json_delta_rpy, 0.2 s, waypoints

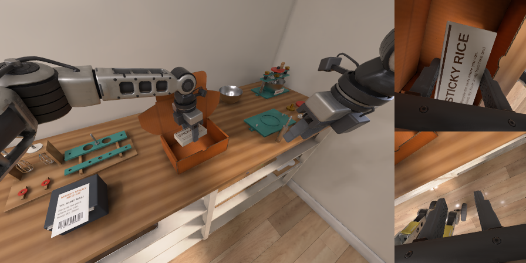R 373 -244 246, 25 14 -96, 27 -96 -6, 41. L 515 27 119, 6 -7 -100, -80 -60 -1, 57. Base. Head 0 42. Camera 124 0 483, 74 0 -67, 0 -100 0

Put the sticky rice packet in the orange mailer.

{"right": {"position": {"x": -1.2, "y": 1.1, "z": 0.0}, "rotation": {"roll": 0.3, "pitch": 0.1, "yaw": 0.2}}, "left": {"position": {"x": 18.8, "y": -18.3, "z": -1.7}, "rotation": {"roll": 0.4, "pitch": 0.3, "yaw": -5.5}, "grip": 0.50}}
